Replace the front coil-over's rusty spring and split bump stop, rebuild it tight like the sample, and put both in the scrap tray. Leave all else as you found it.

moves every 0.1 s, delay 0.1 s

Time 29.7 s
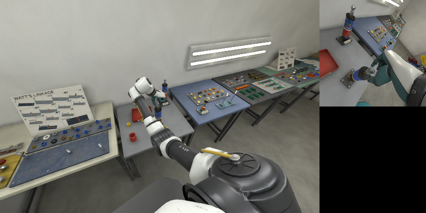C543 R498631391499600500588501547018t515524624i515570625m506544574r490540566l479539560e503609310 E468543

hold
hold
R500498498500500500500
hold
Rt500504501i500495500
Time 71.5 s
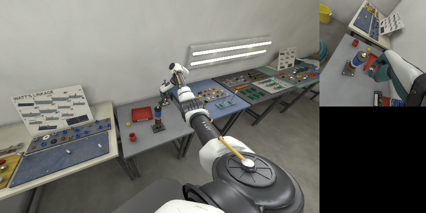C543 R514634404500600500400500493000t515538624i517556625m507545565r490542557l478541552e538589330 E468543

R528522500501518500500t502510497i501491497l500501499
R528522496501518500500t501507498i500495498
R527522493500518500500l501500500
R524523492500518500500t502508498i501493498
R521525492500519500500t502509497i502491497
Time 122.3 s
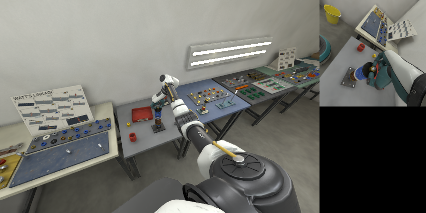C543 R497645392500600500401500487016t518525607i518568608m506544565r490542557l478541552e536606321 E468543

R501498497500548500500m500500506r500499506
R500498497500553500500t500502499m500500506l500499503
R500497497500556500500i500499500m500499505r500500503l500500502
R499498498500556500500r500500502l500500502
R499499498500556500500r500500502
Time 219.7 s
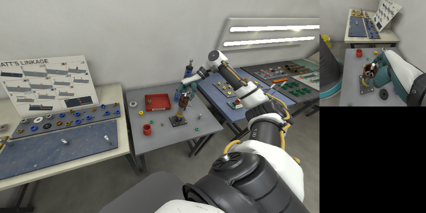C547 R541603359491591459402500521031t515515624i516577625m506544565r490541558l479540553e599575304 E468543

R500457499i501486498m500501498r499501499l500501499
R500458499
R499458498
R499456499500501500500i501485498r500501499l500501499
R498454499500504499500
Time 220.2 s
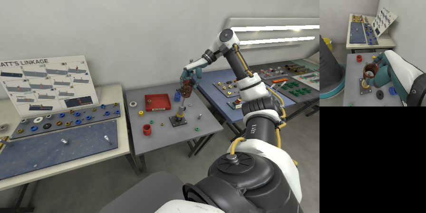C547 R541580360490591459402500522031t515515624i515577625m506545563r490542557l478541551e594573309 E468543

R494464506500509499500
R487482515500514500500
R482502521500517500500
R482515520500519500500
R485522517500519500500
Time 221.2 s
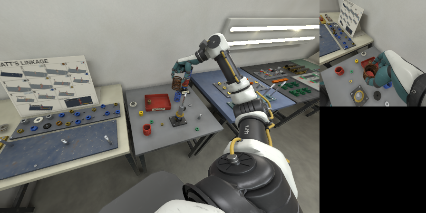C547 R528586376470591470430500571031t515515624i515577625m506545563r490542556l478542551e592579309 E468543

R488518513500519500500
R488519513500520500500
R488518512500519500500
R488518512501519500500
R488517512501519500500
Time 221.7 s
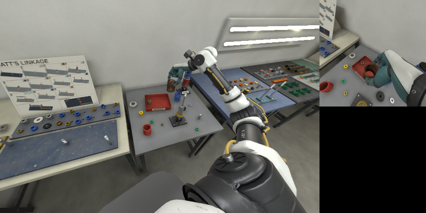C547 R522597383462591481457500590031t515515624i515577625m506545563r490542556l478542551e589588307 E468543

R488518512501519500500
R488518511500519500500
R489519511500519500500
R489520511500519499500
R490521510500519499500
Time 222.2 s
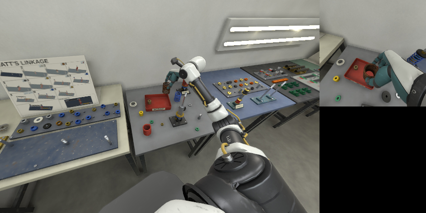C547 R517606390458590493485500599031t515515624i515577625m506545563r490542556l478542551e579601307 E468543

R489523509501519499500
R490525508501519499500
R491527508500519500500
R492529508500519500500
R492532507500519500500
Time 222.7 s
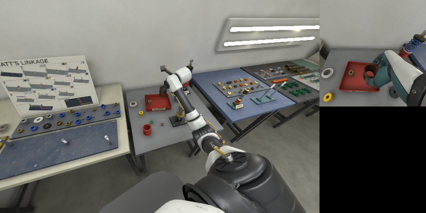C547 R513620395458591507518501598031t515515624i515577625m506545563r490542556l478542551e559616304 E468543

R493537505501519499500
R495539503501517499500
R496541501500513499500t500516498r500501500
R498535500500508500500
R499525500
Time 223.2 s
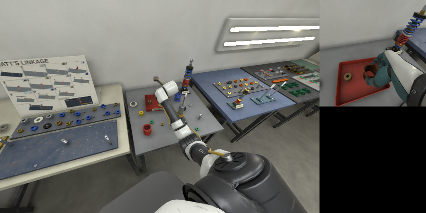C547 R510641398462591518545501589031t515515624i515577625m506545563r490543556l478542551e543626295 E468543

R500513500501501500500
R500505499
hold
R500497498
hold
Rt500512498i501488498
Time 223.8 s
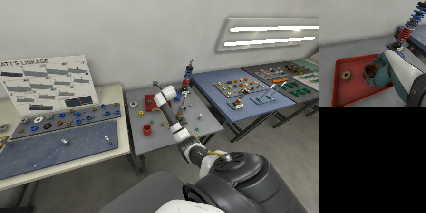C547 R510645398462591519546500589031t514515624i515577625m506545563r490543556l478542551e543627294 E468543

R500498499t500504500i500496500
R500498499500499500500t500499500i500501500
Rt500497500i500503500
R500496499t500495500i500505500
R500490499t501484499i501517499m500499505r500498503l500499504
R500481497500499500500t501487500i501514500m500498507r500497504l500499503
R498468493500494500500m500499509r500499505l501498506
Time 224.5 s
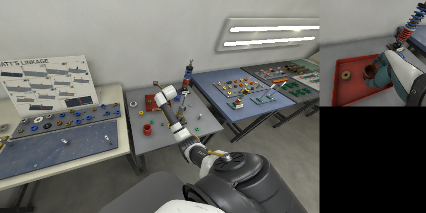C547 R510643398462591519545500589047t515505624i515589626m506544565r490542558l478541552e543626295 E468543

R495460487500489500500t500498500i500501500m500500506r500499503l500499503
R487462480500484500500m500501504
R480472474500482500500r500500502l500500502
R476481472500481500500m500500502r500500502
R476487472500481500500m500500501
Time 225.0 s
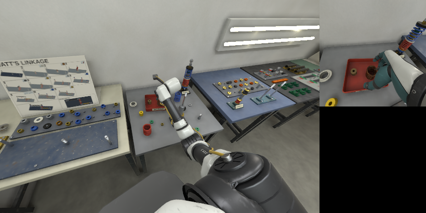C547 R504628390459591510524500597054t515500624i515593625m506544573r490541562l478540557e546625296 E468543

R478490473500481500500r500500502l501500502
R480491473500480500500r500500502
R482490473500480500500r500500502
R484490473499481500500
R486490472499481500500
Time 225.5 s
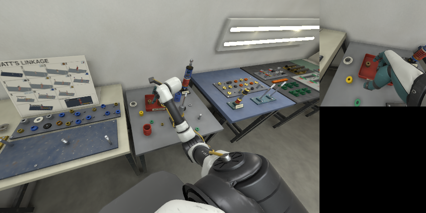C547 R494624376458591496490500600054t515500624i515593625m506544574r490541565l479539559e548626294 E468543

R489491471500481500500
R491491470500481501500
R493490469500481501500
R495490469500481500500
R497491468500481500500
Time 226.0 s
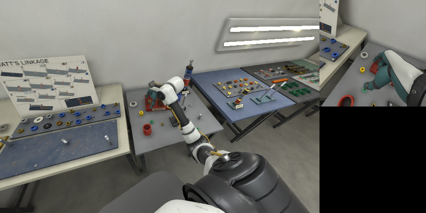C547 R490620361462591483459500591054t515500624i515593625m506544574r490540566l479540559e556625294 E468543

R498494466499481500500
R499498464499481500500
R500507465500481500500
R500519467500482500500
R499532474499483501500
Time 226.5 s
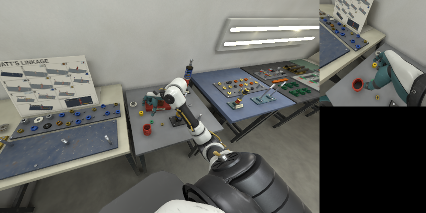C547 R490619346469591472434500575054t515500624i515593625m506544574r490540566l479540559e566622293 E468543

R498539482499485501500
R499534491500491500500
R499523496
R499511499
R500504499500500500500
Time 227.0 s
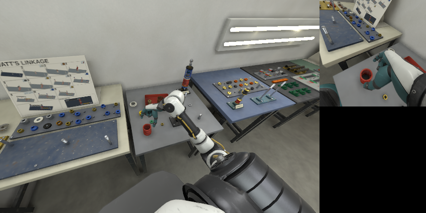C547 R490636338475591466420500560054t515500624i515593625m506544574r490540566l479540559e568627284 E468543

hold
R500499499
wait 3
R499498499
hold
R498498499
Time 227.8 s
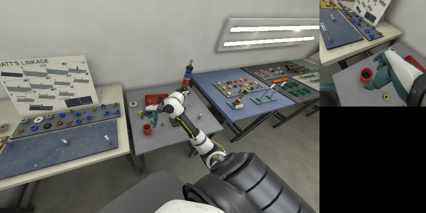C547 R490637338475591466420500560054t515500624i515593625m506544574r490540566l479540559e568627284 E468543

hold
hold
hold
R499503498t500506500i500495500
R498509496
R497516494i500495500
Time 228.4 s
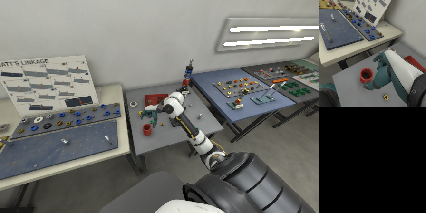C547 R489638338475591466420500560050t515502624i515591625m506544574r490540566l479540559e566628282 E468543

R496519493t500505500i500495500
R496518493t500505500i500495500
R497512494t500505500i500495500
R499506496t500505500i500495500
Rt500504500i500495500
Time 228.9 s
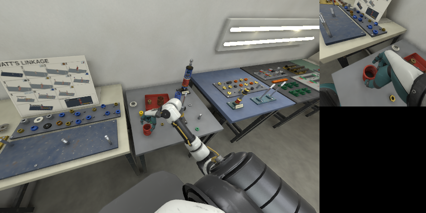C547 R488646335475591466420500560039t515510624i515583625m506544574r490540566l479540559e563631276 E468543

Rt500504500i500495500
Rt500503500i500495500
Rt500504500i500495500
Rt500504500i500495500
hold
Rt501509499i501491499m500500497r500500498l500500498
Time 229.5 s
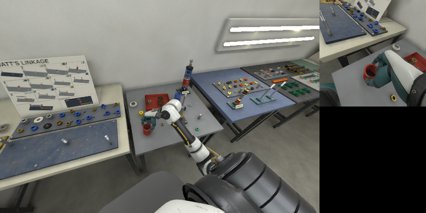C547 R488646335475591466420500560032t514514624i515577626m506544574r490540566l479540559e563631276 E468543

Rt502515498i502486497r500500497
R500494499m500500497l501500497
R500485499t501516498i501485497m500500497r500500497
R500471500500499500500m500500497r500500497l501501498
R502457501500498500500m500500497l500500498
R506447503500496500500m500500497r500500497l500500498
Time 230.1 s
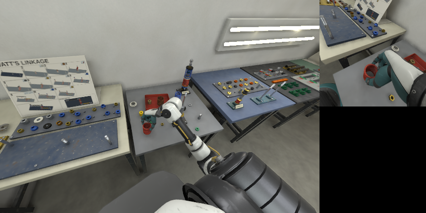C547 R488639335475591466420500560030t514515624i515576625m506544569r490540561l479540556e566628282 E468543

R512443505500495500500
R517444507500494500500t502516498m500500497r500501497l500500498
R522446509500493500500
R527449512500492500500m500500497l500501498
R532452514499492500500
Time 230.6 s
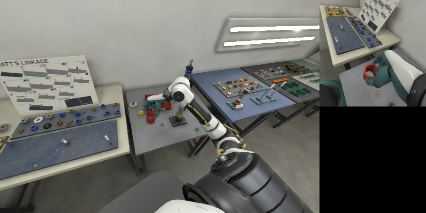C547 R497613339479591464414500551030t515515624i515576625m506544565r490541558l479540553e587601301 E468543

R535455516499492500500t501516498m500501498r499501499
R537456517500491501500
R537457517500491501500l500501499
R538457517500491500500r500501499
R538458517500491500500
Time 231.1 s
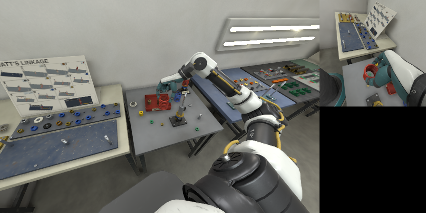C547 R515591348484591461408500538030t515515624i515576625m506545563r490542557l478541552e598574305 E468543

R538459517500492500500
R539460517499492500500
R539462517499493499500
R535477515500494499500
R526501511500495499500
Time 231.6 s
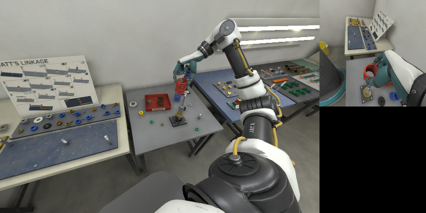C547 R535572357488591460403499526030t515515624i515576625m506545563r490543556l478542551e591572312 E468543

R516523506
R508534502
R502537499
R499537498
R499537498
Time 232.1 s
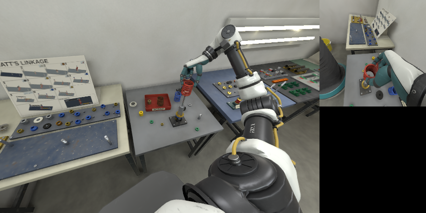C547 R541585360490591459403500522030t515515624i515576625m506545563r490543556l478542551e596573307 E468543

R499538498
R500533498
R500526499
R500516499
hold
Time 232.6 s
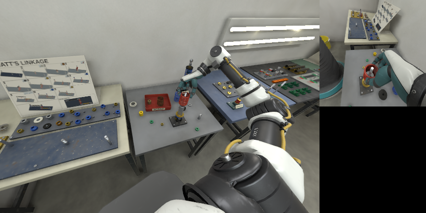C547 R541602360491591459403500522030t515515624i515576625m506545563r490543556l478542551e599574304 E468543

R499500498
hold
hold
hold
hold
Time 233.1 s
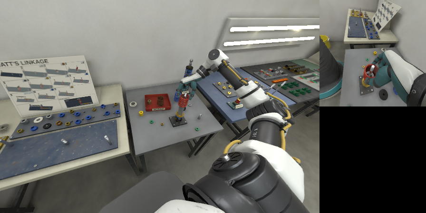C547 R541604359491591459403500523030t515515624i515576625m506545563r490543556l478542551e599574304 E468543

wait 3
R501503498
R501510498
R500521498
R499528498
R500533498
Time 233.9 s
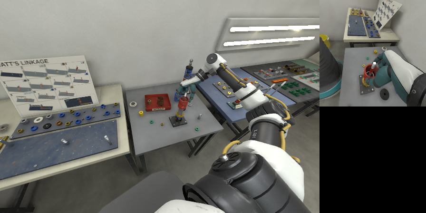C547 R541612359491591459403500522030t515515624i515576625m506545563r490543556l478542551e600576303 E468543

R500532499
R500526499
R499518499
R500512498t500516498i502485498
R499509498
